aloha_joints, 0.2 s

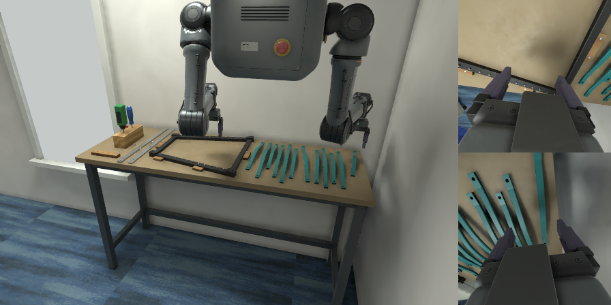R joints -2 -1 20 101 -1 -99 -15, 397 -370 104, 0 0 -100, -7 -100 0, 89. L joints -29 -5 9 128 4 -99 -14, 259 294 133, 0 0 -100, 0 -100 0, 94. Torso joints 584. Base. Camera -967 -147 641, 87 24 -42, 27 -96 0
[-0.502, -0.080, 0.164, 2.237, 0.062, -1.730, -0.244, 1.00, -0.038, -0.019, 0.343, 1.769, -0.016, -1.728, -0.255, 0.95, 0.584, 0.000, 0.000, 0.000]

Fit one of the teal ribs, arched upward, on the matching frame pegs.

[-0.501, -0.080, 0.164, 2.236, 0.062, -1.729, -0.243, 1.00, -0.073, -0.035, 0.401, 1.775, -0.012, -1.694, -0.275, 0.59, 0.584, 0.000, 0.000, 0.000]
